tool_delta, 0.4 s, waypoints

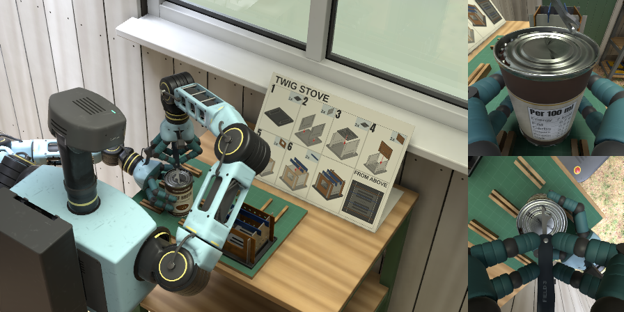R -125 1243 1417, -4 100 -6, -98 -5 -18, 9, tips 19 -12 109, 19 13 109, -19 14 110, -19 -14 110. L -120 1349 1409, 84 26 -48, -50 0 -87, 64, tips 18 40 131, 19 -40 131, -19 -42 132, -19 42 131. Base. Camera 1415, 1 65 76, 100 -2 0

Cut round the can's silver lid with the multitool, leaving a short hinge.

R504500503500500500501t500499499i500500500m500487490r500513491 L498500500500500500485t501490500i499516499m499516499r499484499 B500500500
